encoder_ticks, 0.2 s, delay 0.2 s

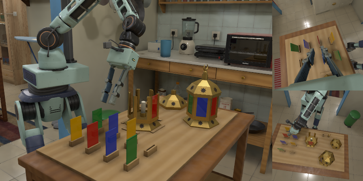R joints -53 43 -52 101 4 46 82, 545 2 194, 13 -48 -87, -96 -27 1, 28. Torso joints 388. Camera 1311 -483 480, -75 60 -28, 62 79 2
1441,2542,1455,3199,2097,2577,2985,28,388

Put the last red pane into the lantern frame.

1542,2558,1486,3234,2111,2479,2918,28,388
